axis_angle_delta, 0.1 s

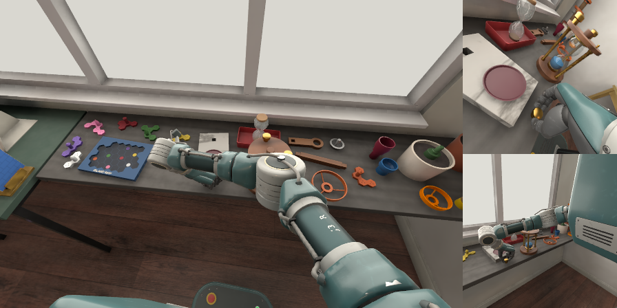R 459 158 27, 0 1 -100, 25 -97 0, 19, tips 15 29 124, 24 63 125, 6 63 125, -10 40 62, -21 40 56. Base. Camera 127 13 660, 59 11 -80, 18 -98 0

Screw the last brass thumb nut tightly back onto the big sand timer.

position: 0.0 0.0 2.3; rotation: -0.13 -0.01 0.99 4.0; gripper: 0.4; thumb: 0.1 1.1 -0.3; index: -0.1 -0.7 -0.2; middle: 0.0 -0.5 -0.2; ring: 0.0 0.0 -0.3; little: 0.0 0.0 -0.2
base: 0.0 0.0 0.0
